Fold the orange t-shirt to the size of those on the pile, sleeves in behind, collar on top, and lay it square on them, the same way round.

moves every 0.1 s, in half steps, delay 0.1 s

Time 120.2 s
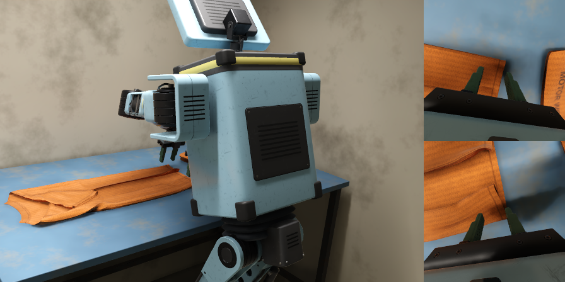C515 R495647654484597520577500563046e548571701 L464647691484597520578500563046e438573614

R496526498 L499524498
R496528498 L497526499
R496530498 L499530498e504510500
R496530498 L498528497e504508500
R496526498 L499524498
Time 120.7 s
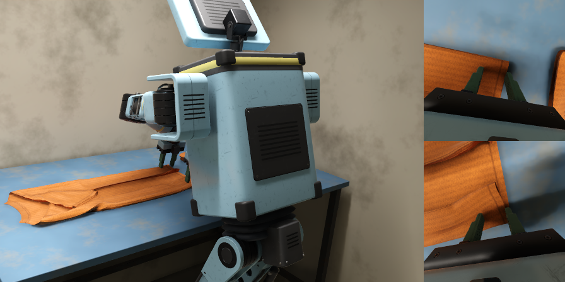C515 R494655653484597520577500563046e547576699 L463655690484597520578500563046e440577614

R497520499501500502497 L499518498
L499512498
hold
R500510500 L499510498500500500500
hold
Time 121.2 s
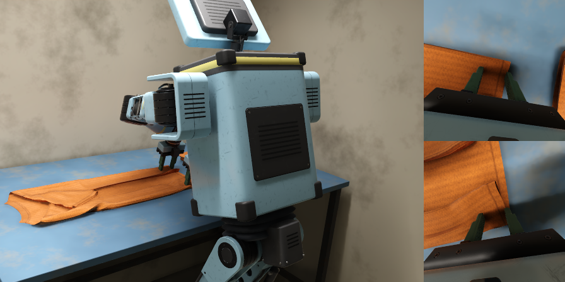C515 R494657653483596521577500563044e546577699 L463656690484597520577500563046e440578614

hold
R500508500497500499503
hold
hold
R501508502498500501497
